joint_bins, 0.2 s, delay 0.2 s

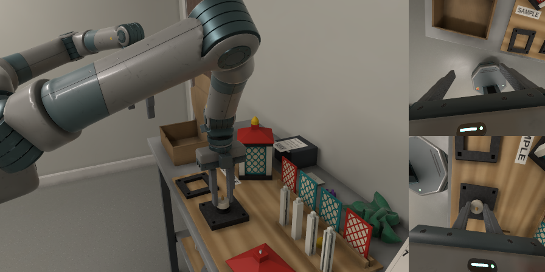R joints -58 143 29 115 -79 45 -10, 541 -293 64, 0 0 -100, 94 -35 0, 35. L joints 96 33 -82 112 -81 99 -100, 538 122 237, 0 0 -100, 0 -100 0, 128. Torso joints 703. Base. Camera -9 -923 633, 57 72 -40, 77 -64 -5

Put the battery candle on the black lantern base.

127 128 128 128 127 127 128 53 128 128 128 128 128 128 128 255 128 128 128 128
